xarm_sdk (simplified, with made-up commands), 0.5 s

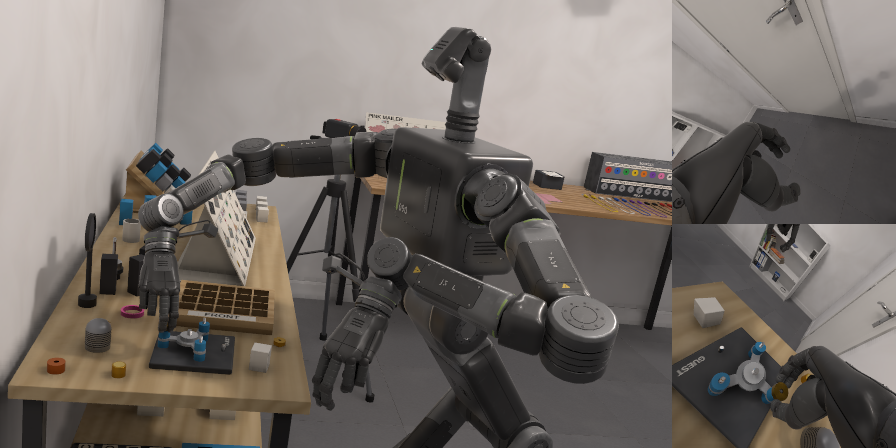R 540 -101 67, 0 0 -100, 11 99 0, 23, tips 15 27 124, 24 65 125, 6 65 125, -10 40 66, -22 39 60. L 359 322 133, 0 0 -100, -81 -59 0, 45, tips 15 -17 124, 24 -77 126, 7 -76 126, -10 -40 66, -22 -39 60. Base. Camera 832 1214 690, -42 -87 -27, -91 40 14
right.set_servo_cartesian([539.9, -100.8, 66.9, 179.9, 0.0, 173.5])
right.set_gripper_position(204)
right.move_thumb(14.7, 26.9, 124.1)
right.move_index(23.7, 64.8, 124.9)
right.move_middle(6.2, 65.1, 125.1)
right.move_ring(-9.8, 40.1, 65.8)
right.move_little(-21.5, 38.9, 59.6)
left.set_servo_cartesian([358.7, 322.4, 133.0, 179.9, 0.0, -53.8])
left.set_gripper_position(397)
left.move_thumb(14.9, -16.7, 124.1)
left.move_index(24.0, -76.7, 125.5)
left.move_middle(6.7, -76.4, 125.6)
left.move_ring(-10.1, -40.5, 66.4)
left.move_little(-21.6, -38.6, 59.8)
base.move(0.0, 0.0, 0.0)

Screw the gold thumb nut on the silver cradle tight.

right.set_servo_cartesian([540.7, -101.0, 66.6, 180.0, -0.1, 164.4])
right.set_gripper_position(37)
right.move_thumb(17.0, 46.6, 118.2)
right.move_index(22.5, 55.3, 123.0)
right.move_middle(6.3, 55.0, 121.7)
right.move_ring(-9.8, 40.1, 62.8)
right.move_little(-20.5, 38.9, 56.6)
left.set_servo_cartesian([358.9, 322.6, 132.9, 180.0, 0.0, -53.8])
left.set_gripper_position(399)
left.move_thumb(15.0, -16.8, 124.1)
left.move_index(24.0, -76.2, 124.8)
left.move_middle(6.7, -76.4, 125.0)
left.move_ring(-10.2, -40.6, 66.5)
left.move_little(-21.3, -38.6, 59.8)
